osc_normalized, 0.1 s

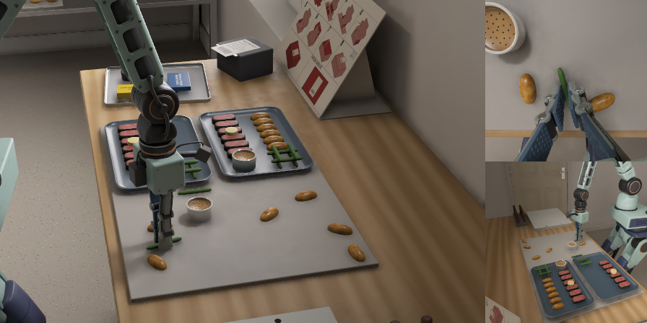R 368 55 31, 0 0 -100, 41 -91 0, 8. Base. Camera 410 -1186 894, 7 87 -50, 100 -8 0

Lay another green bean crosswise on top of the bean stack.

[0.000, 0.000, 0.062, 0.000, 0.001, 0.015, 0.88, 0.000, 0.000, 0.000]
